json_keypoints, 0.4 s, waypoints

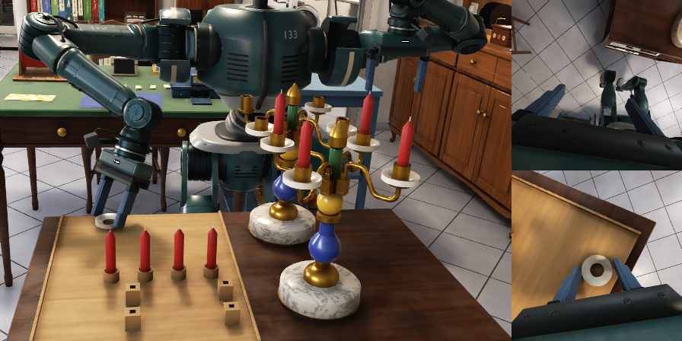R 450 -355 26, 28 -32 -91, -77 -64 -1, 59. L 260 282 253, 0 0 -100, 0 -100 0, 110. Base. Camera 1520 -290 543, -91 19 -36, 18 98 7
{"right": {"points": [416.7, -316.2, 134.7, 480.2, -329.5, 26.3, 419.4, -380.1, 25.8]}, "left": {"points": [259.7, 282.2, 372.5, 259.8, 217.1, 252.6, 259.6, 347.1, 252.5]}, "base": [0.0, 0.0, 0.000]}

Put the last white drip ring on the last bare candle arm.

{"right": {"points": [416.8, -316.0, 134.7, 473.7, -334.8, 26.2, 426.1, -374.4, 25.8]}, "left": {"points": [259.4, 282.2, 372.2, 259.5, 217.1, 252.3, 259.4, 347.1, 252.2]}, "base": [0.2, -0.1, 0.000]}
